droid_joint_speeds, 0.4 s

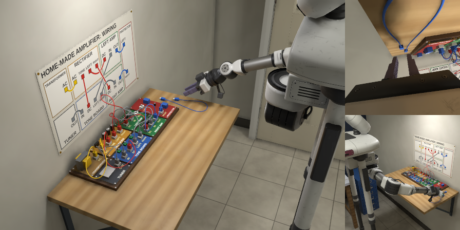R joints 100 95 -114 101 133 -15 131, 716 -354 56, 80 18 -57, -21 98 1, 25. Torso joints 679. Base. Camera 150 935 959, 36 -72 -59, -90 -43 -3

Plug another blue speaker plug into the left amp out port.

[-0.24, -0.08, -0.08, -0.19, -0.04, 0.10, 0.05, 0.78, 0.000, 0.000, 0.000, 0.000]
